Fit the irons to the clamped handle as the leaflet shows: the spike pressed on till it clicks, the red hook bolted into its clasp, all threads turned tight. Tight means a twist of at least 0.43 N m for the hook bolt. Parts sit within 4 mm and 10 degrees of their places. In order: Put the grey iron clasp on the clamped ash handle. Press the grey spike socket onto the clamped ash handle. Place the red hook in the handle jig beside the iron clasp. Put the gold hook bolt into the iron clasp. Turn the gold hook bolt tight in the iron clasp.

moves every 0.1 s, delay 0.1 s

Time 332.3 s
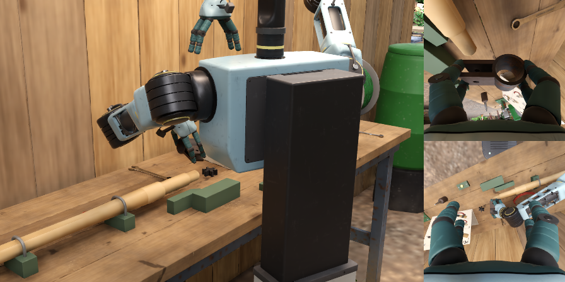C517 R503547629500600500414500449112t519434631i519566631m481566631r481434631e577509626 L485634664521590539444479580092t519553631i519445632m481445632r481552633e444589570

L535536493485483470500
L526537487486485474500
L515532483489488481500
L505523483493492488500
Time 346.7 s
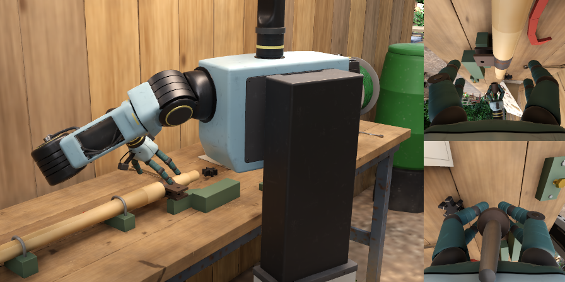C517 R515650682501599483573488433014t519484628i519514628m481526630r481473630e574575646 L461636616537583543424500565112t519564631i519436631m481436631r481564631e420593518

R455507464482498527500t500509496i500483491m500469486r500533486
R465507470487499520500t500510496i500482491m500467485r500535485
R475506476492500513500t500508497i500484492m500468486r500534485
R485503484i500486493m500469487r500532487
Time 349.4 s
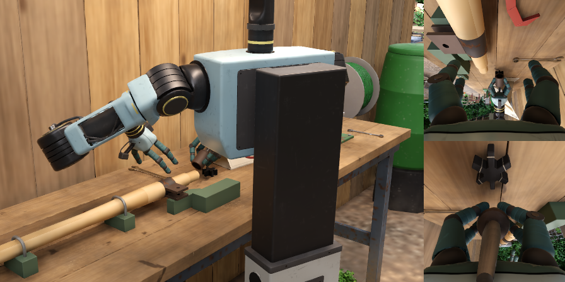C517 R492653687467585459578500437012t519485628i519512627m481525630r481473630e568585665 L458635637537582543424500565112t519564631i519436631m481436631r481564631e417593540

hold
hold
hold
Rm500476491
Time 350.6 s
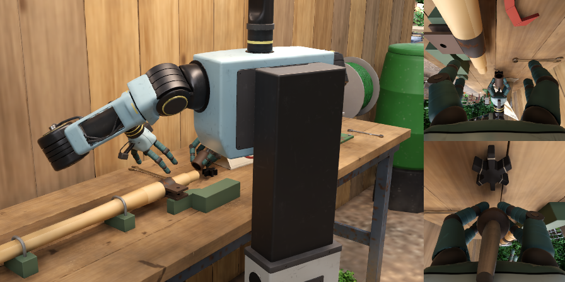C517 R492654687466584458578500437012t519484628i519512628m481525630r481473630e569585665 L458636638537582543424500565112t519564631i519436631m481436631r481564631e417593541

R508498484492501507500
R508497484492501507500
R508497484491500507500
R508498484491500508500
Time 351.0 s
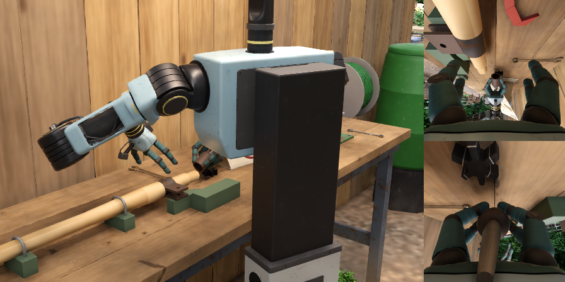C517 R494653682459577451577500436012t519485628i519512628m481525630r481473630e574588665 L458636638537582543424500565112t519564631i519436631m481436631r481564631e417593541

R507498484491500508500
R507499485492501508500
R505500485492501507500t500502500
R505501486492501507500
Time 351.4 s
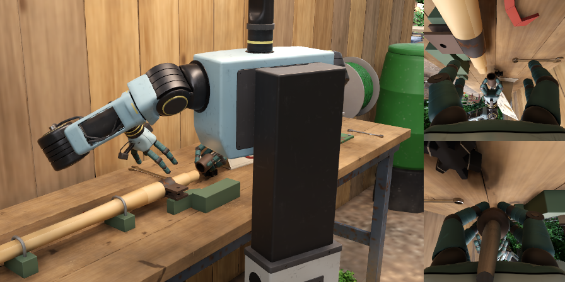C517 R496653677453568444577501436012t519485628i519512628m481525630r481473630e579591663 L458636638537582543424500565112t519564631i519436631m481436631r481564631e417593541

R504502487491500507500
R503502487491500508500i500494497r500526490
R503502487491500508500m500477492r500525491
R502502487492501508500t499501499i500495497m500478492r500524491
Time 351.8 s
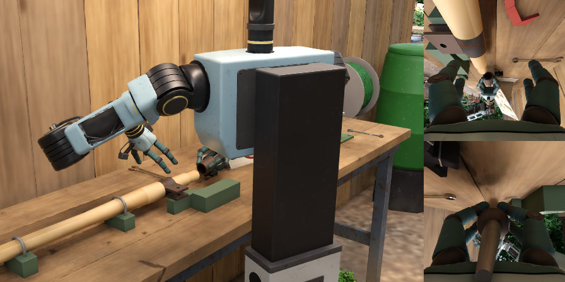C517 R497654673447558438576500436012t519484628i519513628m481525630r481473630e581594661 L458636638537583543424500565112t519564631i519436631m481436631r481564631e417593541

R503503487492501507500i500495498m500479493
R501502487493501506500m500478493r500525491
R498503486t500503499i500492497m500476491r500527489
R495503486497500502500t500504499i500490496m500474490r500529488
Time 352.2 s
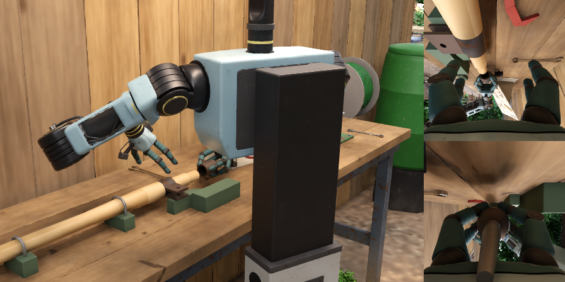C517 R497655669442546433576500435013t518484628i519513628m481525630r481473630e582598659 L458636638537583543424500565112t519564631i519436631m481436631r481564631e417593541

R494502488499500501500t500505499m500473490r500530488
R495500492t500504499m500474490r500528489
Rt500503499i500492496
R500499498t500502499i500493497m500476491r500526490
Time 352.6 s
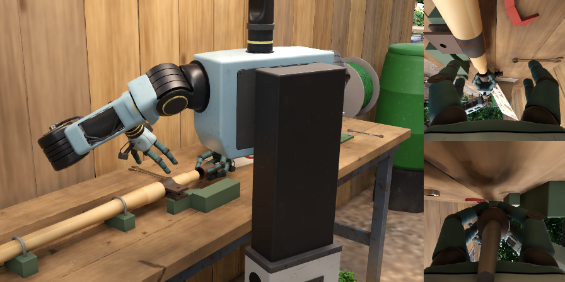C517 R495656665441543432576500435012t519485628i519513628m481525630r481473630e582600658 L458636638537583543424500565112t519564631i519436631m481436631r481564631e417593541

Rt500501500i500494498m500477492r500525491
hold
Ri500494497r500526490
Rr500525491
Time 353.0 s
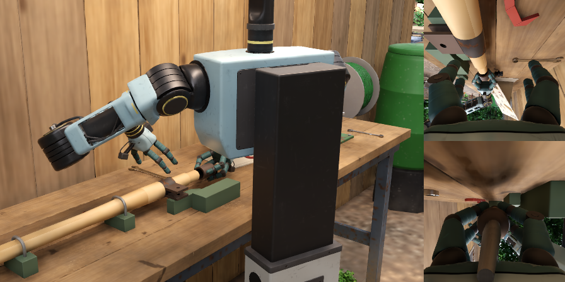C517 R495656665441544432576500435013t519484628i519513628m481525630r481473630e582600658 L458636638537583543424500565112t519564631i519436631m481436631r481564631e417593541

Rt500501500i500495498m500479493r500524492
Ri500496498m500480493r500523492
Rt500500499r500522492
Rt500499500i500497499m500481494r500521493
R499498498r500522493
R498498496t500503499i500492497m500476492r500527490
R496498494501500500500t500504498i500491496m500475491r500528489
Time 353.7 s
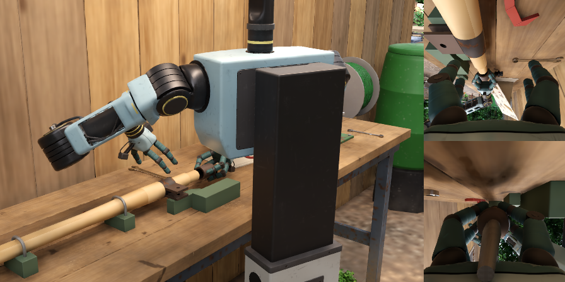C517 R495656665441544432576500435014t519483629i519514628m481525630r481473630e582600658 L458636638537583543424500565112t519564631i519436631m481436631r481564631e417593541

R494499492
R493499491t499503499m501476491r500527489
R494498491t499502500i501493497
R495498493i501492496r501528489
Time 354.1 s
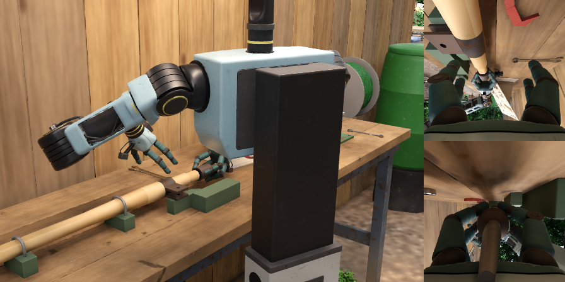C517 R493656663441544432576501435012t519484628i519513628m481525630r481473630e582600658 L458636638537583543424500565112t519564631i519436631m481436631r481564631e417593541

R497498495r501527489
Ri501493497r501526490
hold
R501499499t500502499
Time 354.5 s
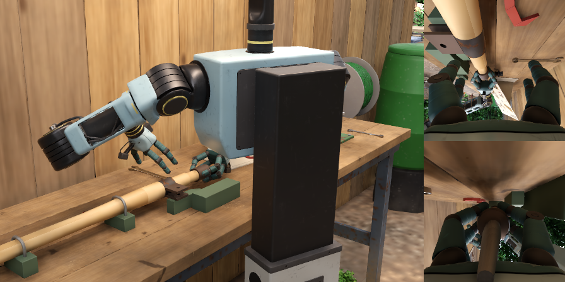C517 R491656661441544432576501435013t518484628i519513628m481525630r481473630e581600657 L458636638537583543424500565112t519564631i519436631m481436631r481564631e417593541

Ri500494497m500477491
Rr500525490
Ri500493497m500476491r500527490
R500498498t500509496i500483491m500466484r500536482
R498498496t500522489i500467477m500452468r500550466
R496498493t500524486i500464472m500449462r500553460
R493499489t500522487i500466473m500449461r500553459
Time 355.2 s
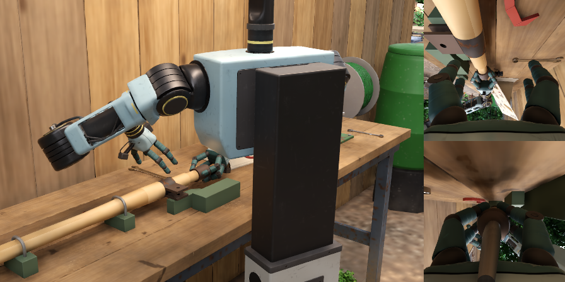C517 R491656661441544432576501435009t519486627i519511627m481525630r481474630e581600657 L458636638537583543424500565112t519564631i519436631m481436631r481564631e417593541

R490498486t500520488i500468475
R489498485r500552460
R490498486t499519489
R488498485m500450462
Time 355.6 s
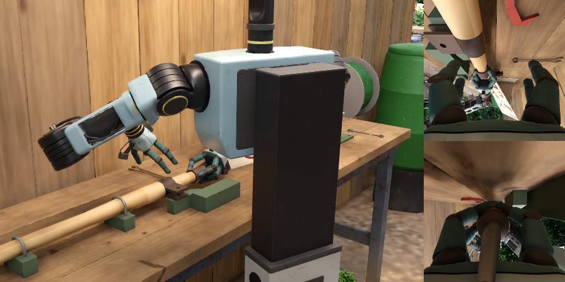C517 R489656657441544432576501434005t520488626i519509627m481524629r481474630e581601657 L458636638537583543424500565112t519564631i519436631m481436631r481564631e417593541

R489498485
R487498483
R485498481t499521487i500467472m500450464r500552463
R485497481
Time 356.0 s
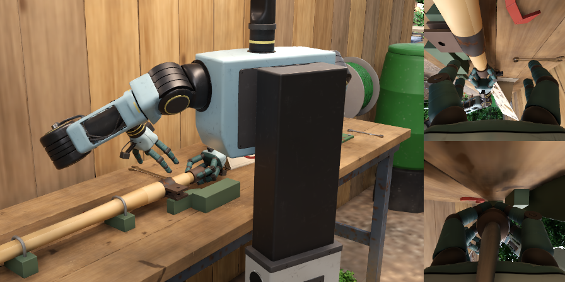C517 R487656656440544433575501434004t519488626i519508626m481524629r481474630e581601657 L459636639537583542424500565112t519564631i519436631m481436631r481564631e417593541

R489497486
hold
hold
hold
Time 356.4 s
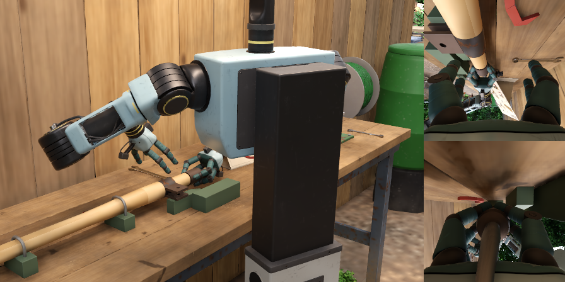C517 R485656652441544432575501434004t519488626i519508626m481524629r481473630e580602656 L458636639537583543424500565112t519564631i519436631m481436631r481564631e417593540

R494497492
hold
hold
R497497495
R499497497
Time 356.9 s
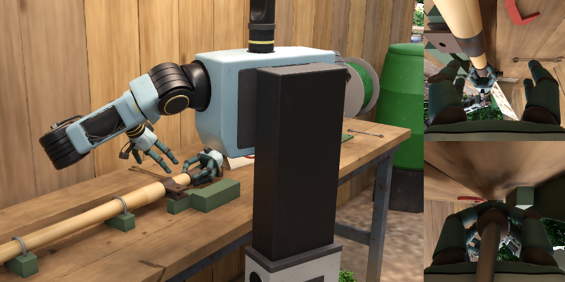C517 R485656652441543432575501434004t519488626i519508626m481524629r481473630e580602656 L458636639537583543424500565112t519564631i519436631m481436631r481564631e417593540

R501497499
R502497501
hold
hold
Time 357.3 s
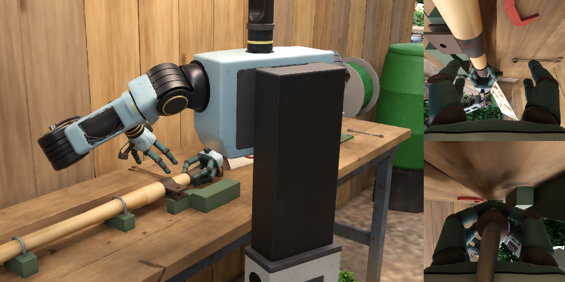C517 R485656653441543432576501435004t519488626i519508626m481524629r481473630e580602656 L457636638537583543424500565112t519564631i519436631m481436631r481564631e417593540

hold
hold
R501497501501500499500
hold
hold
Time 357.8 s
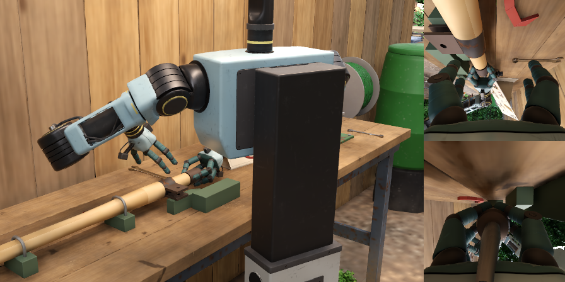C517 R485656653441544432576501435004t519488626i519508626m481524629r481473630e580602656 L457636638537582543424500565112t519564631i519436631m481436631r481564631e417593541

hold
R502498501501500499500t499511494i500481488m500470487r500532487 Lt500488500i500512500m500512500r500489500
R502498501502500498500t500499500i500500499m500499500r500499500 L501499499501500499500
R502498501502500499500t500498500i500502500m500502500r500498500 L501499499501500500500t500489500i500512500m500511500r500490500
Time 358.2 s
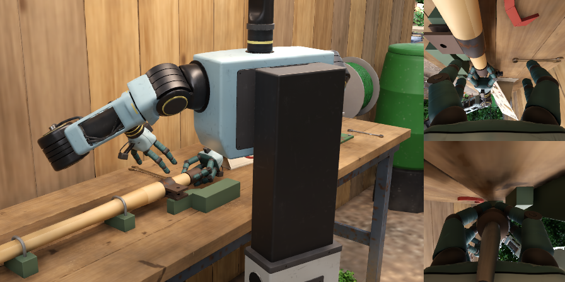C517 R485656653441544432576500435005t519488626i519509627m481525629r481473630e580602656 L458636638537582543424500565100t519557632i519442631m481442632r481559632e417593541

Rt500497500i500503500m500504500r500496500 L501500499500500500500t500489500i500511500m500510500r500490500
R501498500500500500500t500487502i500516502m500510501r500490501 Lt500489500i500512500m500511500r500490500
Rt499472504i500532503m500521501r500481501 L500499499499500501500t500489500i500512500m500511500r500490500
Ri500536502m500518501r500487501 L496498497499502503500t500489500i500511500m500510500r500490500
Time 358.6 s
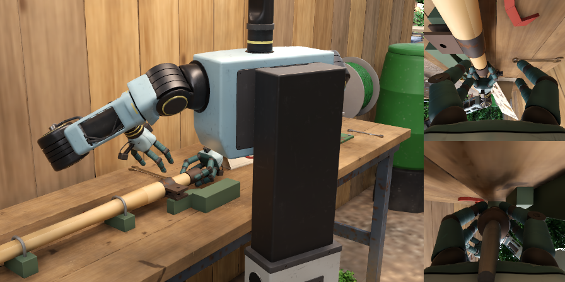C517 R485656653441545433576501435025t520478628i519519629m481532630r481466631e580601657 L458636638537582543424500565072t519543631i519456631m481454632r481547632e417593540

Rt499486501i500521501m500507500r500496500 L489496494498504506500t500489500i500511500m500511500r500490500
Rt500496500i500506500m500499500r500501500 L476495489495508512500t500495500i500505500m500510500r500490500
Ri500498500 L463495483492512518500t500496500i500505500m500504500r500491500
L452498476489515523500i500503500m500504500r500495500
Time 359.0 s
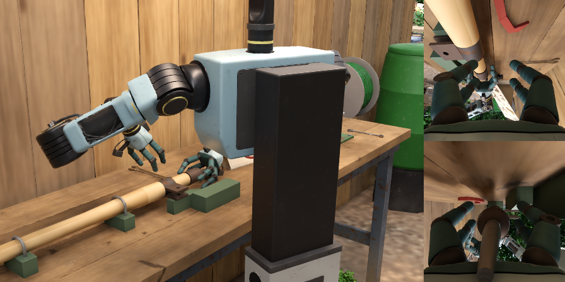C517 R485656653442545433576500435070t519459631i519544631m481543631r481457631e580601657 L452635636532587538428496569051t519533631i519466631m481466632r481536632e416591541

L445501471487517525500t500496499i500505499m500505499r500496499
L442505466486518524500t500489498i500515497m500517497r500486497
R502499500 L442508462486519521500t499500500i500501500m500501500r500499500
R503498501500500501500 L444512460487520517500t500503500m500497500r500502500
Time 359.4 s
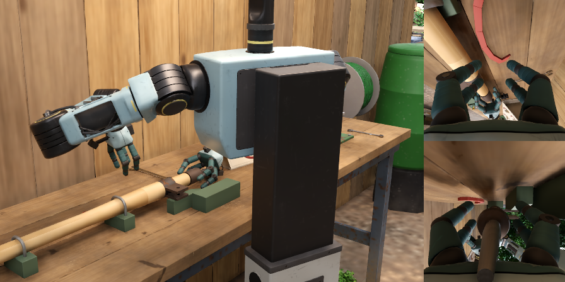C517 R485656653442545433576500435068t519458631i519543631m481542631r481458631e580601657 L434636626513597520445490583035t519526630i519475630m481475630r481526631e413585539

R504495503499500501500 L448517459488521514500t500506501
R507489506 L456525463489521510500
R511483510 L465532469490519506500i500498500
R514478513 L478533478493515503500
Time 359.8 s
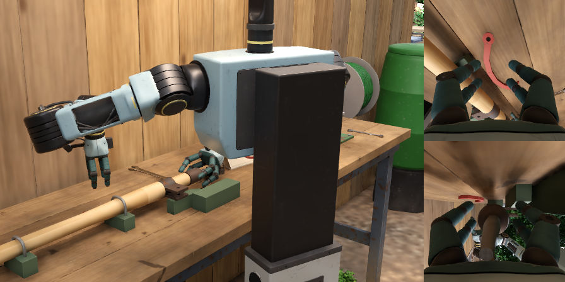C517 R486654654441544432576500435068t519458631i519542631m481542631r481458631e581601657 L417642612502600506468495595045t519531631i519470631m481470631r481531631e412580534

R515475515 L488530487496510502500
R518471516503498500500 L496521494
R523468515507495500500 L499512497
R534466514513491498500
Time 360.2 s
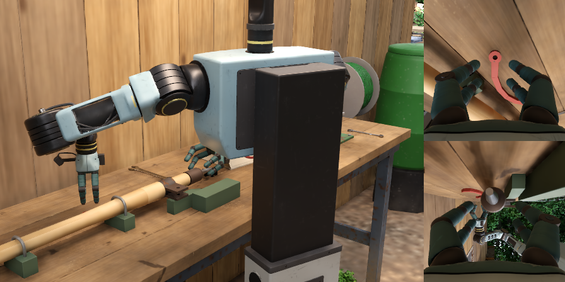C517 R491645660442546433576502435068t519458631i519542631m481542631r481458631e586597659 L412652608500600500479500598047t519531631i519469631m481469631r481531631e412582532

R546465511519487496500 L501501499500500500500
R557468506523483494500
R566472501524481492500
R571477496523481490500
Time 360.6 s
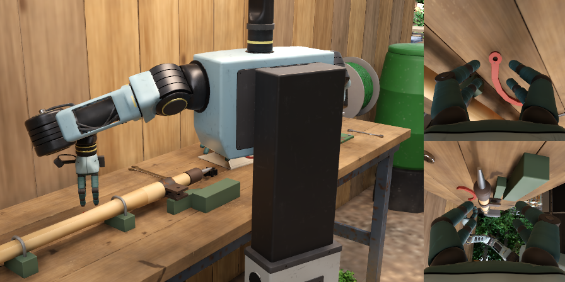C517 R506634664454562437585511448068t519458631i519542631m481542631r481458631e597587662 L412653608500600500479500598047t519531631i519469631m481469631r481531631e413582532

R573479493523482488500
R573481492522482486500
R571482491522483485500
R565484492520486485500
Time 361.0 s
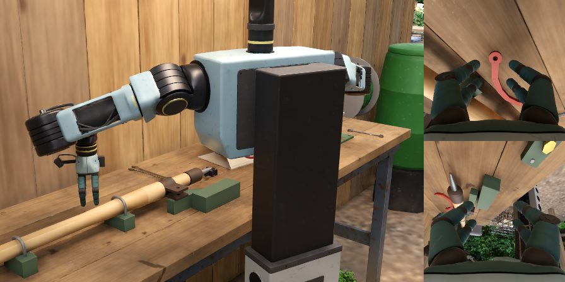C517 R531628662475583450595510470068t519458631i519542631m481542631r481458631e613576659 L412653608500600500479500598047t519531631i519469631m481469631r481531631e413582532

R556486493517489487500
R540490495512492490500
R524494496507495493500
R511497498
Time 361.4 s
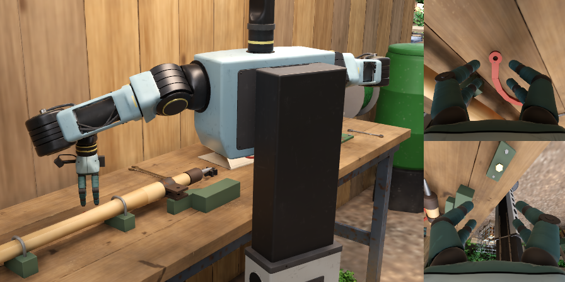C517 R549624661491593465598502482068t519458631i519542631m481542631r481458631e624568653 L412653608500600500479500598047t519531631i519469631m481469631r481531631e413582533

hold
hold
hold
L501499499
hold
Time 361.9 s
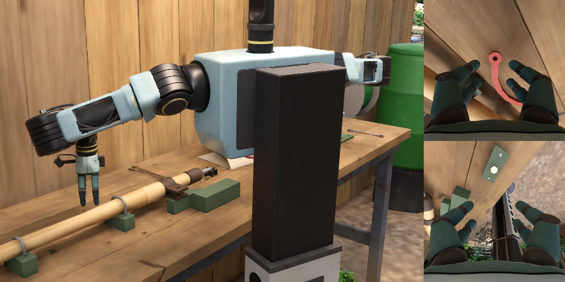C517 R550624661494594466599500484068t519458631i519542631m481542631r481458631e625567652 L412653608500600500479500598047t519531631i519469631m481469631r481531631e413582533

L501502500
R501500499 L502507500
L503514501
L504522501
L503526501500501500500
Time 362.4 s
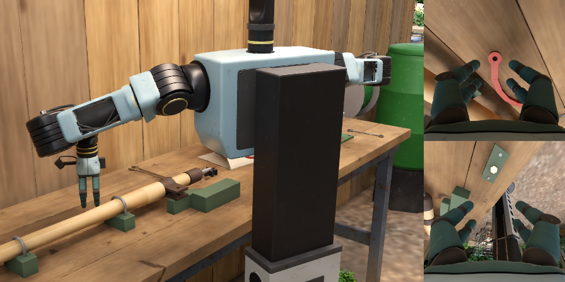C517 R550624661494594466599500484068t519458631i519542631m481542631r481458631e625567652 L413655608500600500479500598047t519531631i519469631m481469631r481531631e413583533

L502526500
L501520499
L501513499
L501507499
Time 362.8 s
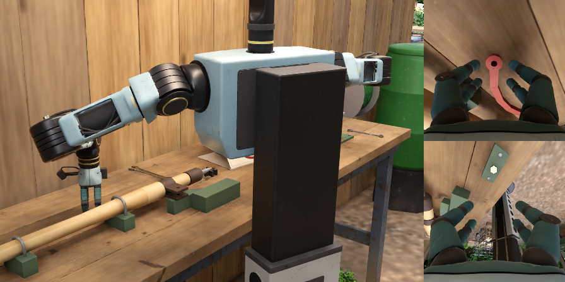C517 R550624661494594466599500484068t519458631i519542631m481542631r481458631e625567652 L413663609500600500480500598047t519531631i519469631m481469631r481531631e414587535

hold
hold
hold
Lt500494500i500506500m500506500r500494500
Lt500488500i500512500m500512500r500488500
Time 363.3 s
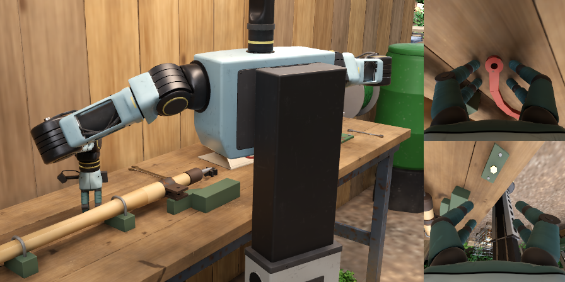C517 R550624661494594466599500484068t519458631i519542631m481542631r481458631e625567652 L413665609500600500480500598047t519531631i519469631m481469631r481531631e414587535

Lt500488500i500512500m500512500r500488500
Lt500487500i500512500m500512500r500488500
Lt500496499i500505499m500504499r500495499
Lt500482492i500528487m500524488r500475488
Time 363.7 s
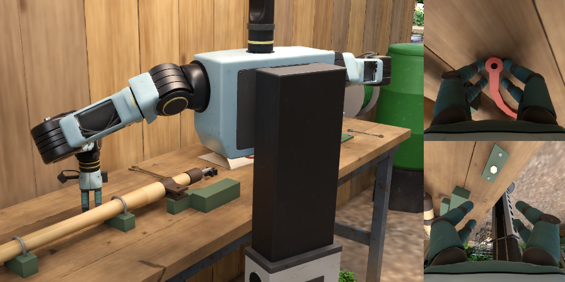C517 R550624661494594466599500484068t519458631i519542631m481542631r481458631e625567652 L413665609500600500480500598027t519520632i519478632m481481631r481519631e414587535

Lt500469481i500546468m500540471r500460471
Lt500463474i500552455m500545460r500455460
L500499499m500544462r500457462
L499499501500499500500t499465477
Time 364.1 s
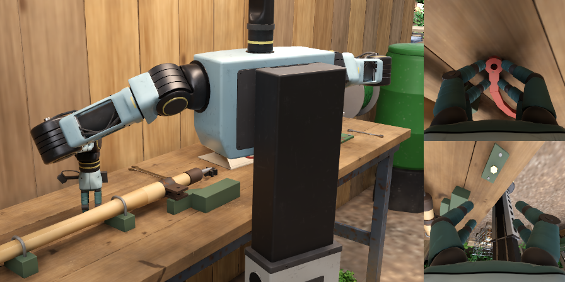C517 R550624661494594466599500484068t519458631i519542631m481542631r481458631e625567652 L413665609500600500480500598022t519518630i519480631m481486629r481513629e414587535

L497499503500498500500i500551456
L494499506500496500500
L491499508501495500500
L488499510501494500500
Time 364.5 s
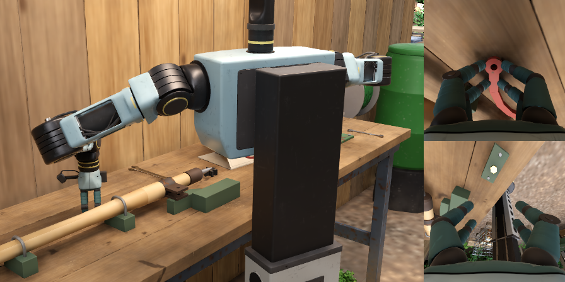C517 R551624661494594466599500484068t519458631i519542631m481542631r481458631e625567652 L412665609500600499478501598022t518518629i519480631m481486629r481513629e414588536

L487498510501494501500
L488498511501494501500
L489498510501494501500
L492499507500495500500
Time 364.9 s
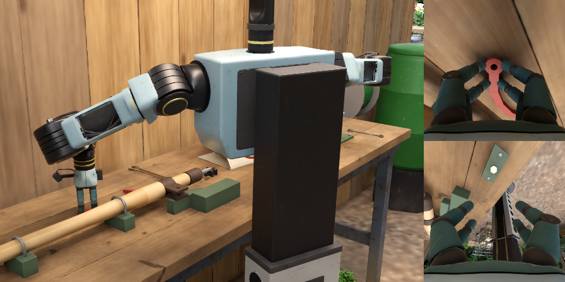C517 R550624661494594466599500484068t519458631i519542631m481542631r481458631e625567652 L408665613500600500472500596022t518518629i519480631m481486629r481513629e415589540

L495499504
hold
hold
hold
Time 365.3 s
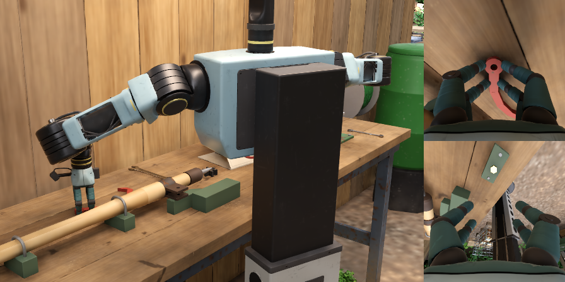C517 R550624661494594466599500484068t519458631i519542631m481542631r481458631e625567652 L406665615500600499468501595022t518518629i519480631m481486629r481513629e415590542

L501498499t500472485i500543470m500536474r500465475
Lt500490496i500518493m500514494r500486494
L501498499t500501500i500499500m500499500r500501500
L501498500t500503500i500497500m500497500r500503500
L504498500t500504500i500496500m500495500r500504500
L508499502t500507501i500495500m500490501r500510501
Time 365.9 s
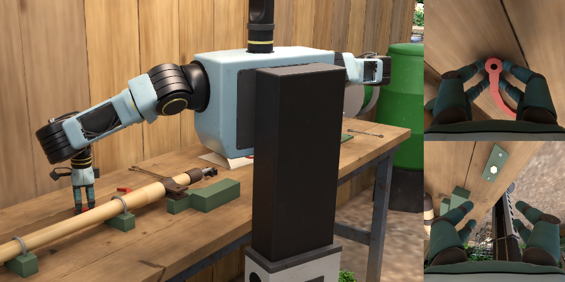C517 R550624661494594466599500484068t519458631i519542631m481542631r481458631e625567652 L406665615500600500468501595028t519520630i519477631m481484629r481516629e415590542

L513499503500499500500r500510501
L517499504500497500500t500503501i500498500r500508501
L517498504500495500500r500504501
L515498504500492500500m500498501
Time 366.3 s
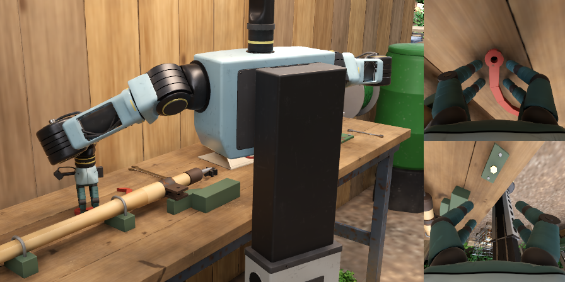C517 R550624661494594466599500484068t519458631i519542631m481542631r481458631e625567652 L409665616500600500467500594038t519527631i519473631m481475630r481525630e415590542

L512498503500490500500
L511499504500489500500
L511499504500489500500
L512500505500489500500t500501500
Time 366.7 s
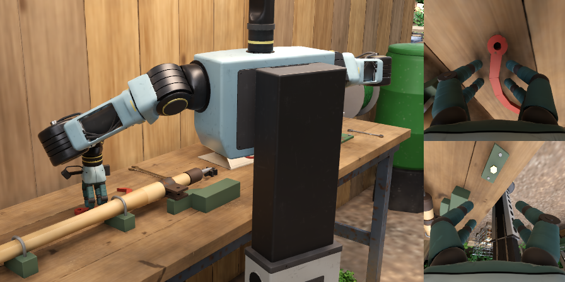C517 R550624661494594466599500484068t519458631i519542631m481542631r481458631e625567652 L414664618500600500457500590038t519527631i519473631m481473631r481527631e416591543

L512500506500490500500
L512501506500490500500
L511501506500490500500
L511502506500490500500
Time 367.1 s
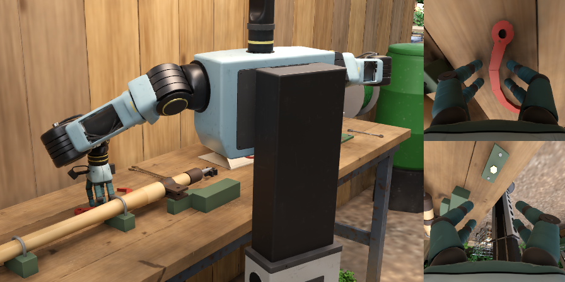C517 R551624661494594466599500484068t519458631i519542631m481542631r481458631e625567652 L418664620500600499447500585039t519527631i519473631m481473631r481527631e417593545

L508502505500492500500
L506501503
hold
hold
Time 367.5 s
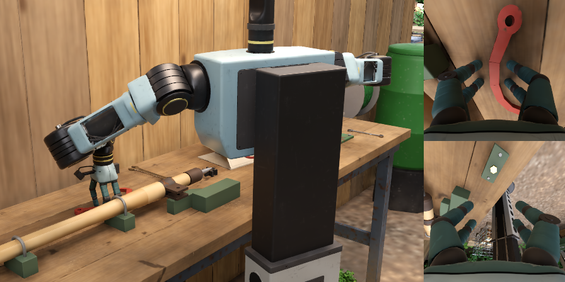C517 R551624661494594466599500484068t519458631i519542631m481542631r481458631e625567652 L421665622500600499439501579039t519527631i519473631m481473631r481527631e418595547

hold
Lt500495500i500505500m500505500r500495500
hold
Lt500495500i500505500m500505500r500495500
Lt500495500i500505500m500505500r500495500
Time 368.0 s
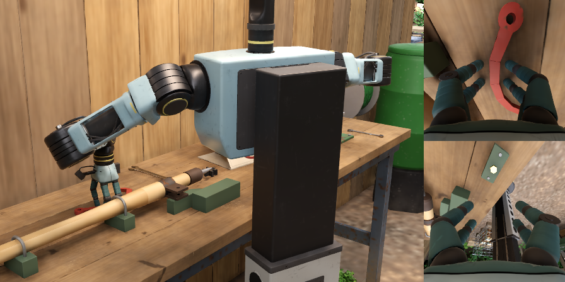C517 R551624661494594466599500484068t519458631i519542631m481542631r481458631e625567652 L421665622500600499438501579032t519524631i519476631m481476631r481524631e418595547

Lt500496500i500505500m500505500r500495500
Lt500496500i500505500m500505500r500495500
Lt500496500i500505500m500505500r500495500
Lt500496500i500505500m500505500r500496500
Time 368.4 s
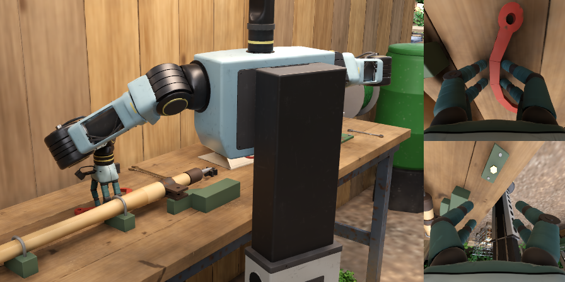C517 R551624661494594466599500484068t519458631i519542631m481542631r481458631e625567652 L421665622500600499438501579021t519519631i519481631m481481631r481518631e418595547

Lt500496500i500505500m500505500r500501500
Lt500501500i500503500m500505500r500501500
Lt500486494i500522490m500522490r500477490
L500500499t500472483i500540471m500540471r500458472
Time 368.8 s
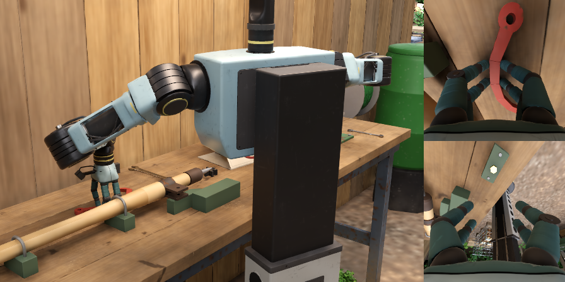C517 R551624661494594466599500484068t519458631i519542631m481542631r481458631e625567652 L421665622500600499438501579015t519517631i519485632m481486632r481517631e418595547

Lt500463473i500548453m500548452r500450453
Lt500464474r500451454
Lt500465476
Lm500547454
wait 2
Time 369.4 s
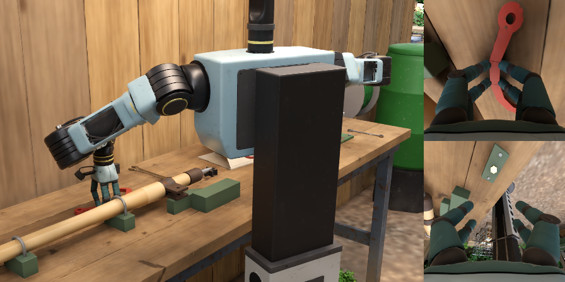C517 R550624661494594466599500484068t519458631i519542631m481542631r481458631e625567652 L421665622500600499438501579010t519514629i519487631m481488631r481514630e418595547

L501495499
L502490500
L505478502500500500500
L512467504500500499500
L523456509500501497500
